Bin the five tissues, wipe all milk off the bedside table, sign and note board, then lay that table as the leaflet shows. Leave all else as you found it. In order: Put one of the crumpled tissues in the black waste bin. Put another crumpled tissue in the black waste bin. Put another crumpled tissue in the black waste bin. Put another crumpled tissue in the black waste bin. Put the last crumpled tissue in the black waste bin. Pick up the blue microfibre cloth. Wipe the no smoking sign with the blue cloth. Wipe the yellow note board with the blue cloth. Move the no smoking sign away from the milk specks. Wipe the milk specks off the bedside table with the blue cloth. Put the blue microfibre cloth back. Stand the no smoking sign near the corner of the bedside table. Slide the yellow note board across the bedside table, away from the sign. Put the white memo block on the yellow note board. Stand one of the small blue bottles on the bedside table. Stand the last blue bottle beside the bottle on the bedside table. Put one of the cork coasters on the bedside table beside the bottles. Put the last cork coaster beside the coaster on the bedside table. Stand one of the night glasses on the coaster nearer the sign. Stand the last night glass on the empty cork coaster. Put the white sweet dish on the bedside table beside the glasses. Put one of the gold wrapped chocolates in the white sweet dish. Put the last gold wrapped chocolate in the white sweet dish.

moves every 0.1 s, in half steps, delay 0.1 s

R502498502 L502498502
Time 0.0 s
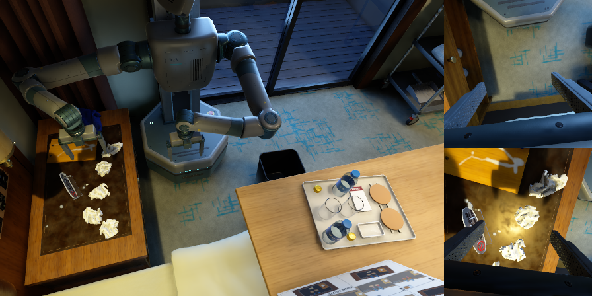C555 R379782424500600500597500526128e319732481 L485790431500600500597500526128e569730438

B504504500
B513512500
B524524499
R504496499 B533533499
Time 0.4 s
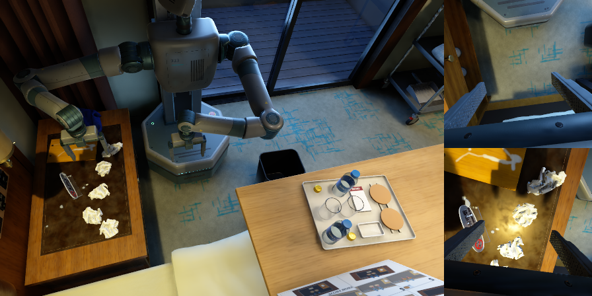C555 R385783421501600500597499526128e325731477 L491790427501600500597499526128e575730434

B536536498
B534534499
B527527499
L495496503 B516516499
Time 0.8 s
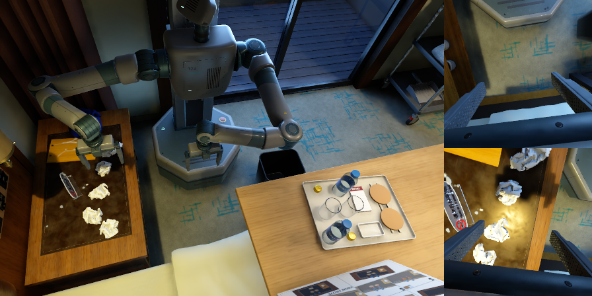C555 R402782410500600500597500525128e342732468 L508790417500600500597500525128e592730424

B504507500
B494511504
B487523509
B481537512
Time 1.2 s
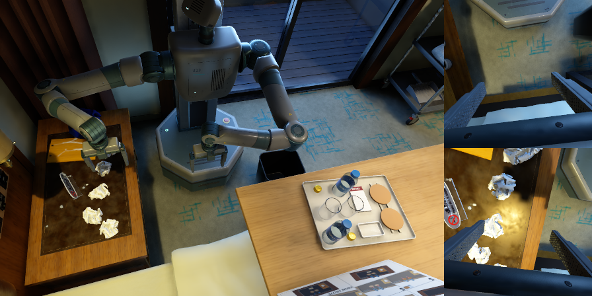C555 R408783412501600501596499526128e348732469 L513790419501600500597499526128e598730427

B477547515
B474553517
B473554518
B474551517
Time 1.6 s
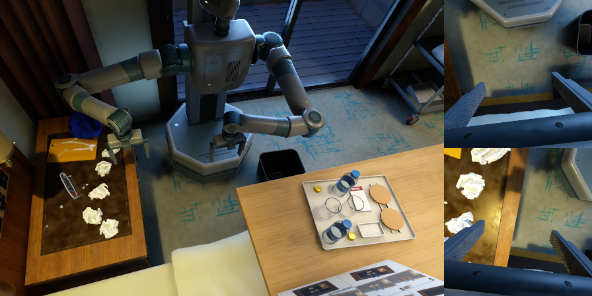C555 R432782424500600500595500531128e369732477 L538790436500600500595500531128e621730448

B477544515
B482534512
B489522508
B496510503
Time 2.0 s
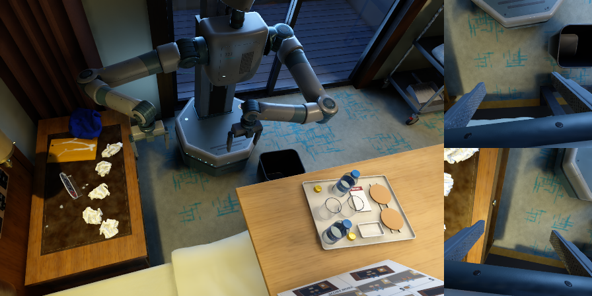C555 R449782433500600500594500534128e383732484 L554790450500600500594500534128e636730464

hold
hold
hold
hold
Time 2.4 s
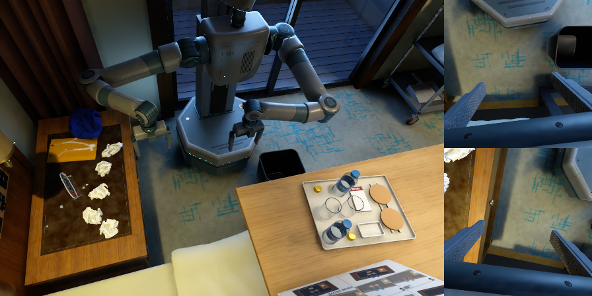C555 R449783433500600500594500534128e384732484 L553790449500600500594500534128e636730464

hold
hold
hold
R485516505498504500500e496530524 L512478502498512500500
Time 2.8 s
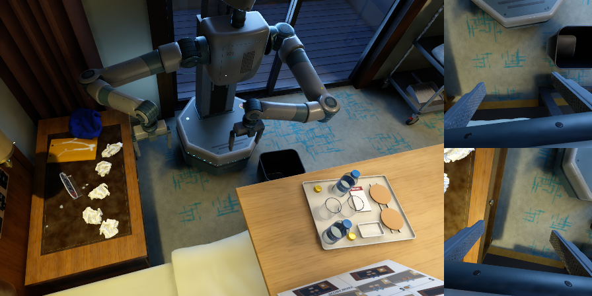C555 R449782433500600500594500534128e384732484 L554790449500600500594500534128e637730464

R468536509496510499494e494548546 L526454505496526499500
R443564512492518497500e489568585 L544424506494542499500
R422582517490522498494e490584612 L554406507494554499500
R400590523488528498500e500602640 L562394507494562499500
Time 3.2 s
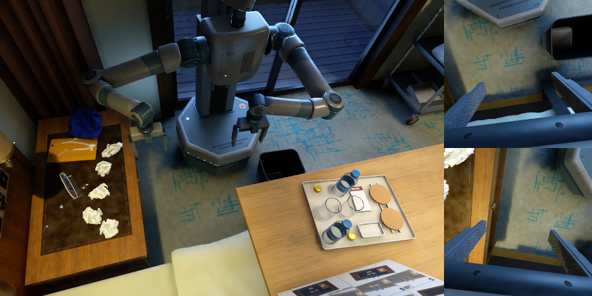C555 R441792435502600497596499527116e383742497 L560779450500600497599500514128e643722466

R385584530486532500496 L564390507494566499500e560418529
R371566538484538499500 L561390509494564501500e562414537
R362546545484540501500 L557396508494560501500e556424538
R357516552484540501500 L547414508494550501500e543450532
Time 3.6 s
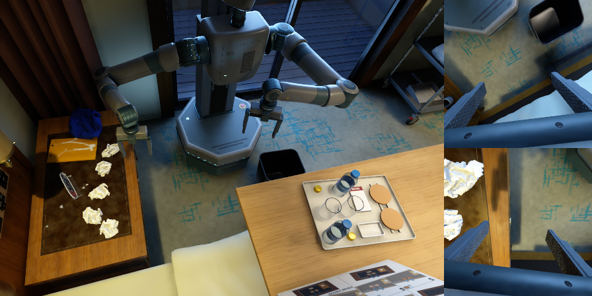C555 R420804441502599488600499506112e386760524 L570761450498600493597501476128e653708472

R360488556483540503500 L535434506496538499500e530466524
R372462557483536503500 L522464504498522500500
R391448552487532504500 L512484502
R415446542489524502500 L504494501
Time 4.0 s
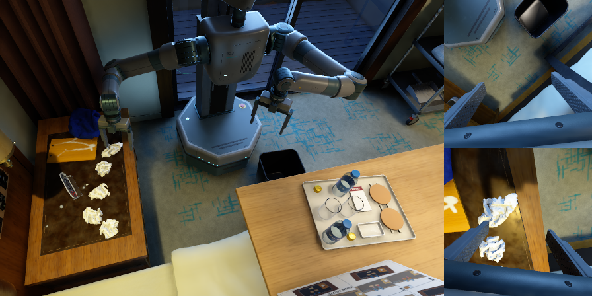C555 R400802450498598480599499487112e391764541 L575753451496600492592500460128e658704475

R440456530493518503500
R466474518
hold
hold
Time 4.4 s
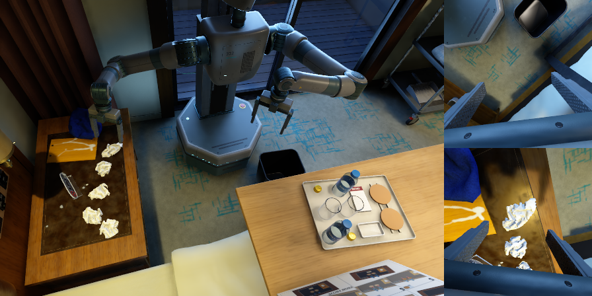C555 R390795455495597477597500477112e393764549 L575752451497600492592500460128e658704475

hold
hold
hold
R502496502 L502498502
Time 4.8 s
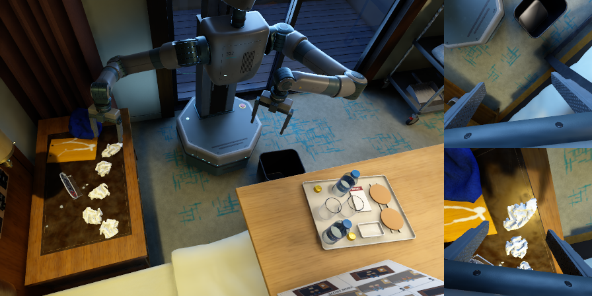C555 R390795455494597477597500477112e393764548 L575752451497600492592500460128e658704475

R502494502 L501498504
hold
hold
hold
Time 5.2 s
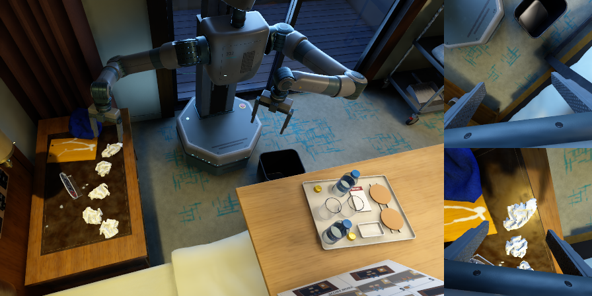C555 R391795455494597477597500477112e392763548 L575752451497600492592500460128e658704475

R500518498
R501542494498498500497 L502498502
R501568492498496500500
R500580490498494500500
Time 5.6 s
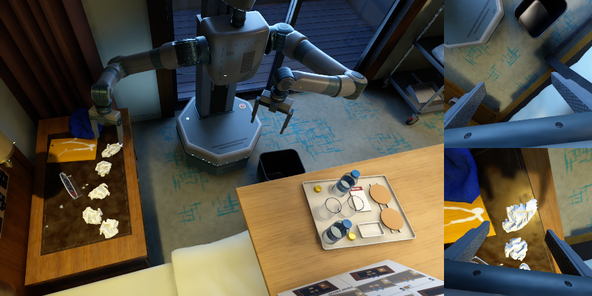C555 R391801454495597476598500478109e394766549 L575752451497600492592500460128e658704475

R499578492
R499568492
R499556494
R499544496
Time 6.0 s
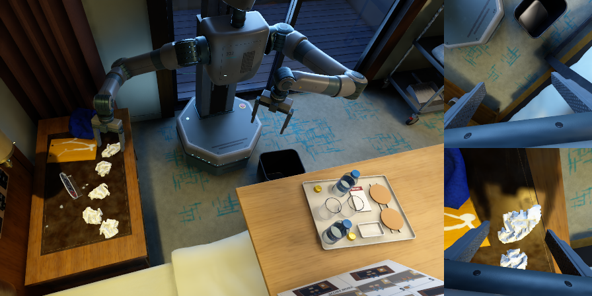C555 R390814453495597476598500480109e397770551 L575752451497600492592500460128e658704475

R500528498
hold
hold
R502498500500498500460
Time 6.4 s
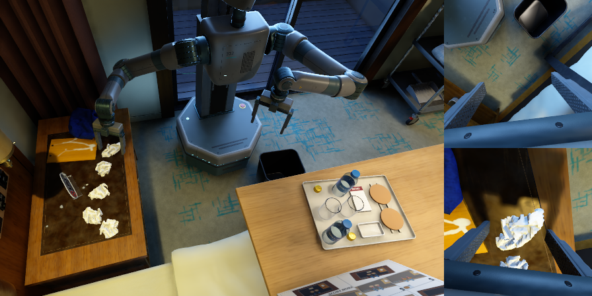C555 R390817452495597476598500480109e398771551 L575752451497600492592500460128e658704475

R502498500500498500460
R502498500500500500460
R500498500500500500460
R500498502500500500460
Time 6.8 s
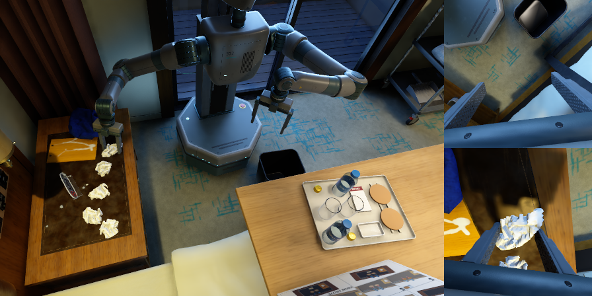C555 R390817452495597476598500480039e398771551 L575752451497600492592500460128e658704475

R500498502500500500490
R500498502498500500490
R500498502498500500490
R502498500500500500491
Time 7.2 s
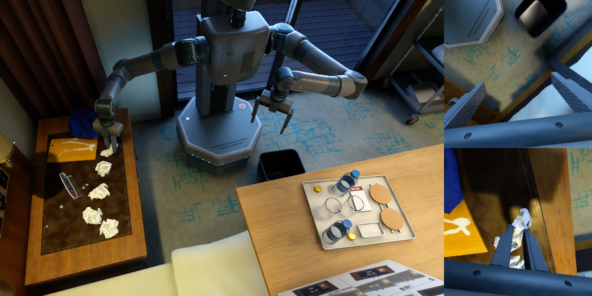C555 R390817452495597476598500480018e398771551 L575752451497600492592500460128e658704475

R502498500500500500491
R502498500500500500494
hold
hold
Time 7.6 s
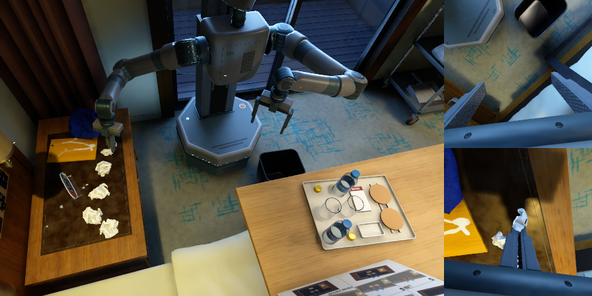C555 R390817452495597476598500480003e398771551 L575752451497600492592500460128e658704475

hold
hold
hold
hold
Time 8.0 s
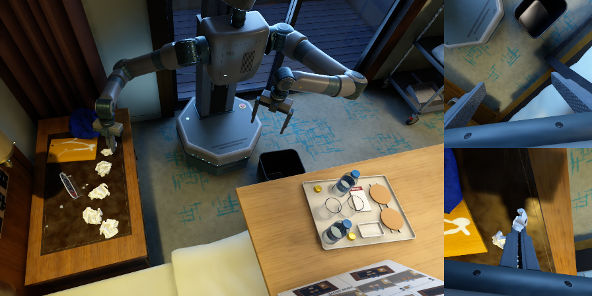C555 R390817452495597476598500480003e398771551 L575752451497600492592500460128e658704475

hold
hold
hold
hold
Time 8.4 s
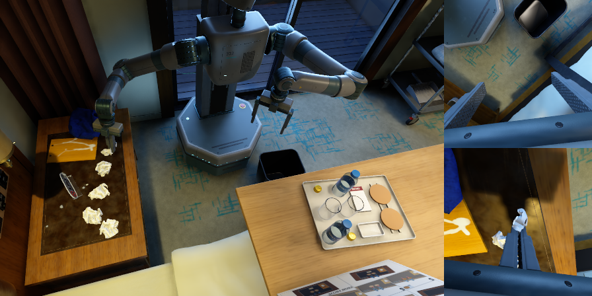C555 R390817452495597476598500480003e398771551 L575752451497600492592500460128e658704475

hold
hold
hold
hold
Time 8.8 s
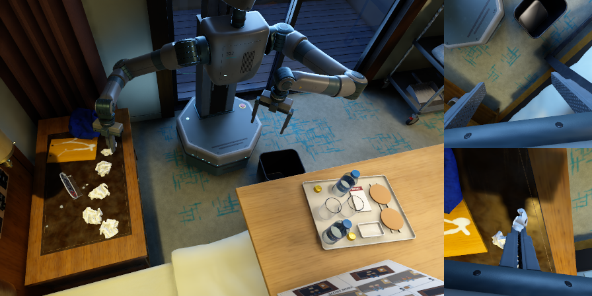C555 R390817452495597476598500480003e398771551 L575752451497600492592500460128e658704475

hold
hold
hold
hold
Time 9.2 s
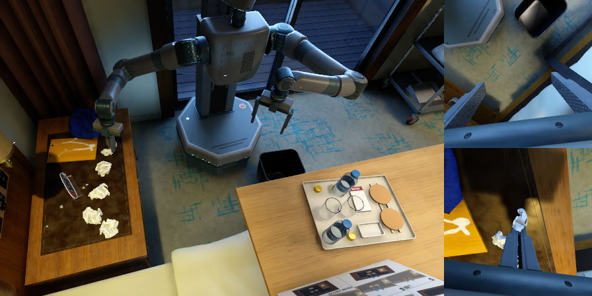C555 R390817452495597476598500480003e398771551 L575752451497600492592500460128e658704475

hold
hold
hold
hold
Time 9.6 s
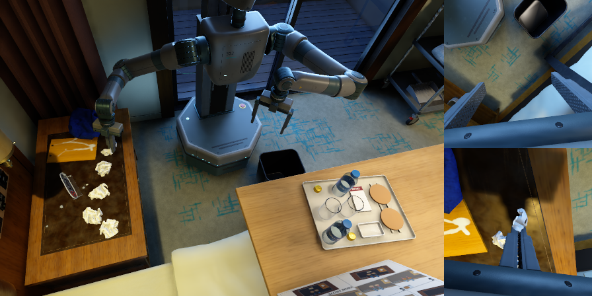C555 R390817452495597476598500480003e398771551 L575752451497600492592500460128e658704475

hold
hold
hold
hold
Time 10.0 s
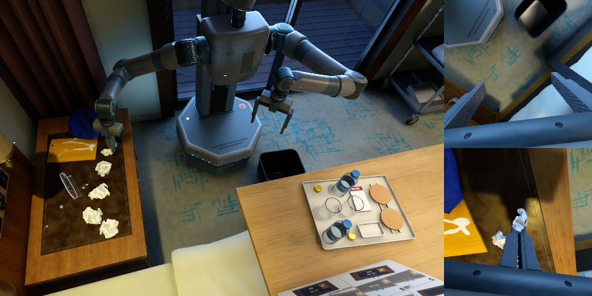C555 R390817452495597476598500480003e398771551 L575752451497600492592500460128e658704475

hold
hold
hold
hold
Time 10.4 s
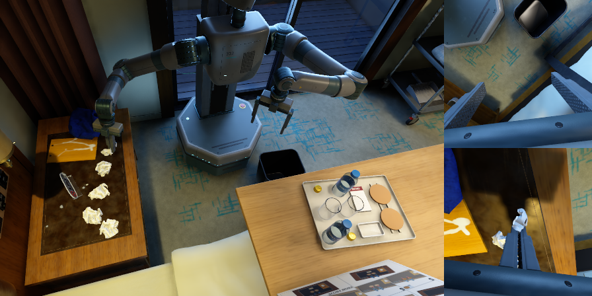C555 R390817452495597476598500480003e398771551 L575752451497600492592500460128e658704475

hold
hold
hold
hold
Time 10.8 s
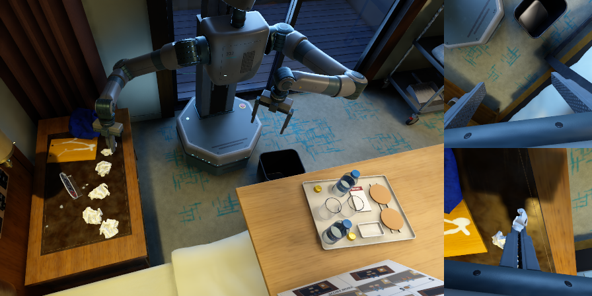C555 R390817452495597476598500480003e398771551 L575752451497600492592500460128e658704475

hold
hold
hold
hold
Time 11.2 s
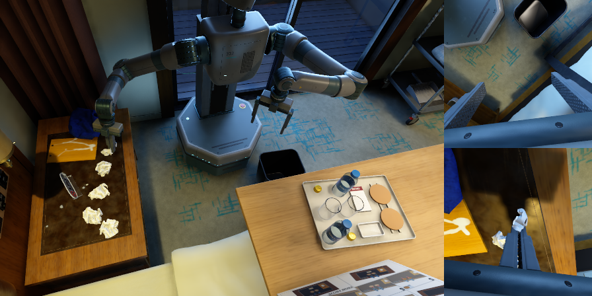C555 R390817452495597476598500480003e398771551 L575752451497600492592500460128e658704475

hold
hold
hold
R500472502
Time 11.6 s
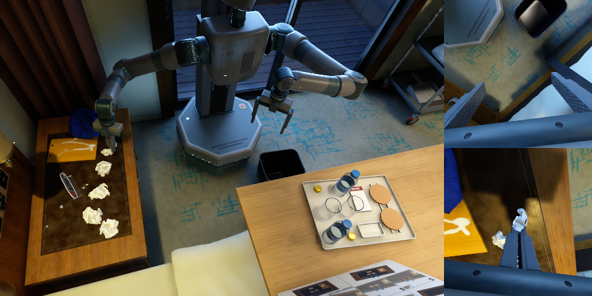C555 R390817452495597476598500480003e398771551 L575752451497600492592500460128e658704475

R504446503
R521420498498494500500
R545418488498488500500
R584450470496478499500
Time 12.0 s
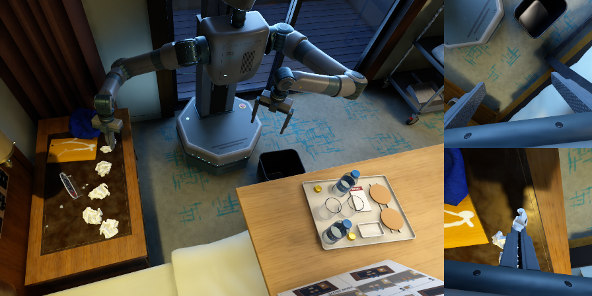C555 R393807451496597475599500483003e395768549 L575752451497600492592500460128e658704475

R618490454494468501500
R640522444492462499500
R649532439490460498500
R653536442491460496500
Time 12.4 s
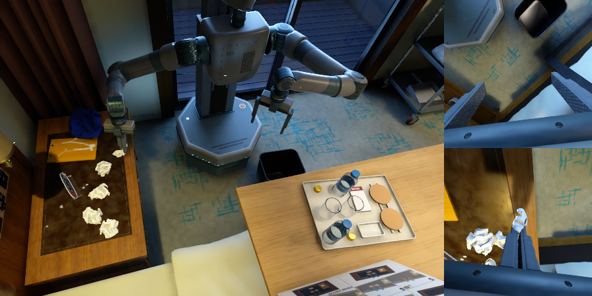C555 R414808442501596471600500503003e394769539 L575752451497600492592500460128e658704475

R656536446490458498500
R659538453491458496500
R660536457491458496500
R661536464491458494500
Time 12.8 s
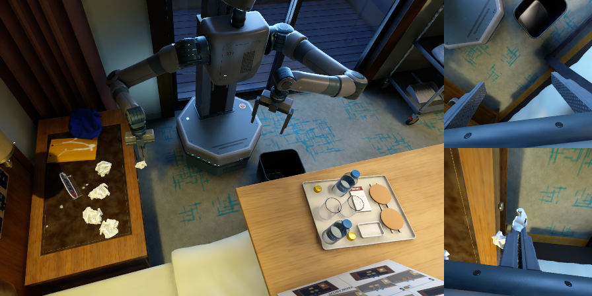C555 R441814432509594468596500527003e394773525 L575752451497600492592500460128e658704475

R661536472491460494500
R664536478491460494500e542544414
R665536485491460494500e555554416
R666534491493460495500e567564420
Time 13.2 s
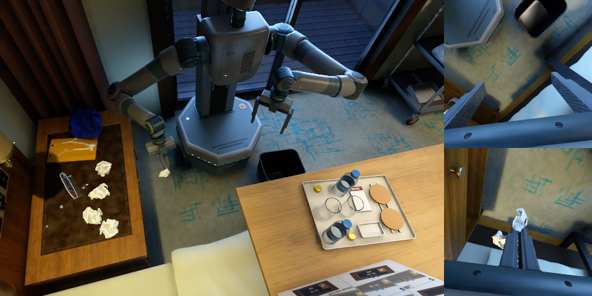C555 R468821427519592466587500548003e399779510 L575752451497600492592500460128e658704475

R667534497493460493500e578568428
R668534503493460493500e586570436
R667536509493460493500e593570445
R668536518493460493500e598568452
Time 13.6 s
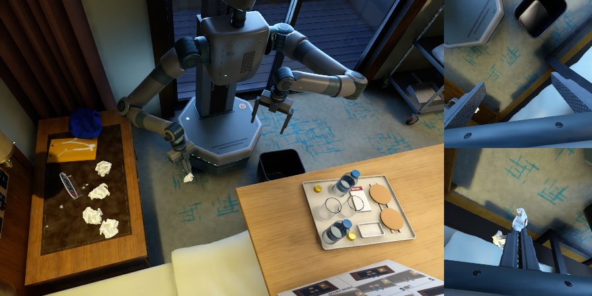C555 R496827426529590468574500567003e413791497 L575752451497600492592500460128e658704475

R666536523494460491500e603564459
R665534529495458491500e603560468
R662534535495458491500
R661534543495460491500
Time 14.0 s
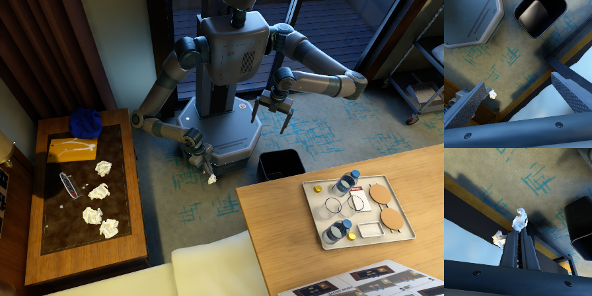C555 R525834429540588474555499583003e430801491 L575752451497600492592500460128e658704475

R660534549495460491500
R657534554495460491500
R654534558495460491500
R651536567497460491500
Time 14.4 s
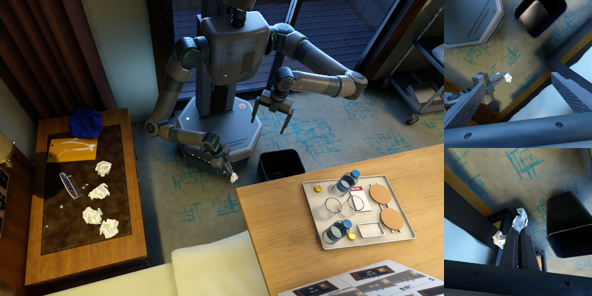C555 R552840437549585482534499594003e447808487 L575752451497600492592500460128e658704475

R650536573497460491500e600528495
R645536578499460492500e598524497
R642536584500460490500e598520499
R636536591500458490500e594514498
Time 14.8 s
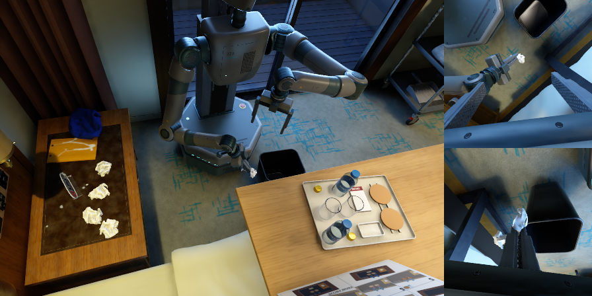C555 R578847449556583494511499599003e464812485 L575752451497600492592500460128e658704475

R633536597500458490500e593510500
R629536600500458490500e595508503
R626538602502460490500
R619548596502462490500
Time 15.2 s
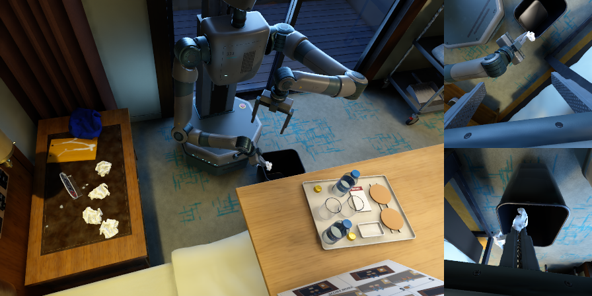C555 R601854465560579509486499599003e481814485 L575752451497600492592500460128e658704475

R609562586501468492500
R590576567499476494500
R571586549501484496500
R549580531
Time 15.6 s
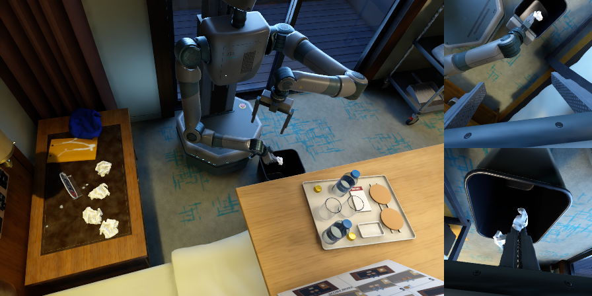C555 R618866478561577519470500595003e495814487 L575752451496600492592500460128e658704475

R531566518500496500540
R515540507498500500540
R506518501498500500540
R500504500500500500540
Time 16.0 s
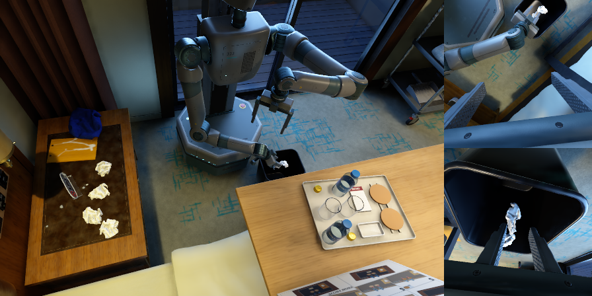C555 R623875480561577520468500595050e500813488 L575752451496600492592500460128e658704475

R498500500500500500540
R498498500500500500519
hold
hold
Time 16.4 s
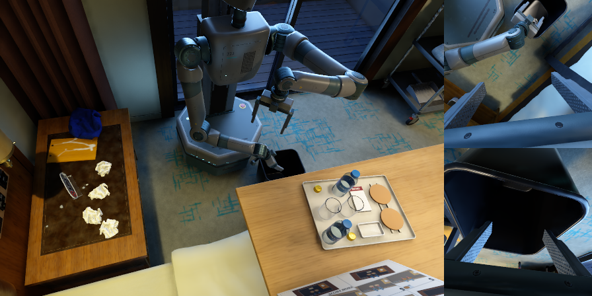C555 R623875480561577520468500595100e500813488 L575752451496600492592500460128e658704475

hold
hold
hold
hold
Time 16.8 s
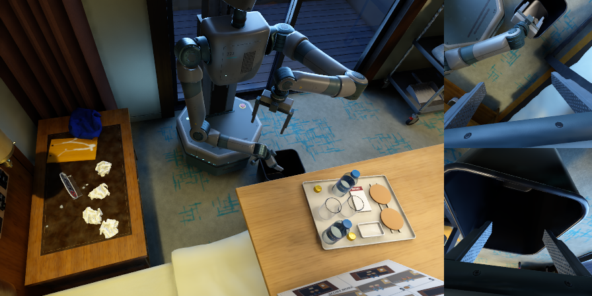C555 R623875480561577520468500595100e500813488 L575752451496600492592500460128e658704475

R498500500
hold
hold
hold
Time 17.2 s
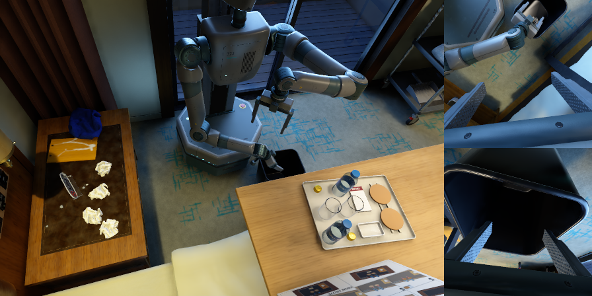C555 R623875479561577520468500595100e500813488 L575752451496600492592500460128e658704475

hold
R490472498
R479446492500502500500
R459416479500506500500
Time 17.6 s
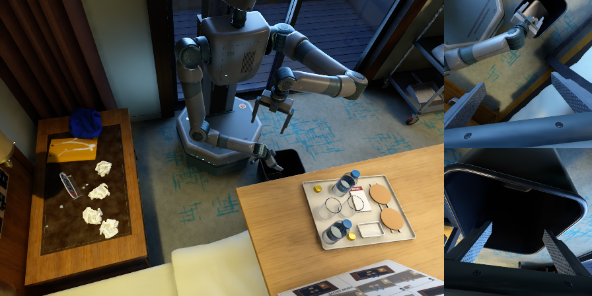C555 R622873479561577520468500595100e500813488 L575752451496600492592500460128e658704475

R442402463500512502500
R420406437499522504500e427502485
R401416417501532506503e419500490
R388434399501540508500e414500493
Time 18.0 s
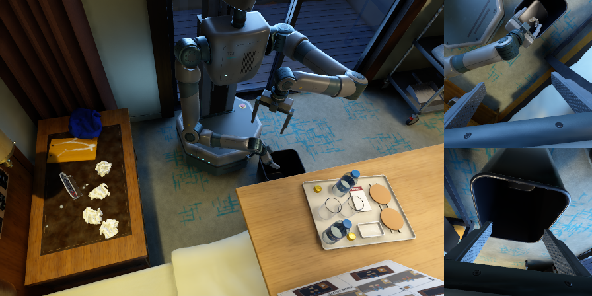C555 R609856470561578513479500598101e487814485 L575752451496600492592500460128e658704475

R379446391501544508504
R376454389501548508500
R371456390500548510500
R366456395500548510500
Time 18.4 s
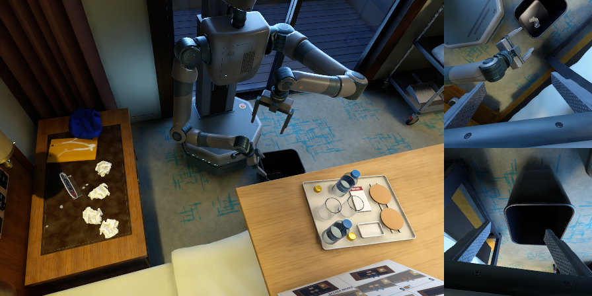C555 R587847452558581497506499600105e471813485 L575752451496600492592500460128e658704475

R364456399500548510500
R359458404503548509500e422486502
R358458410503548509504
R352458417503546509500
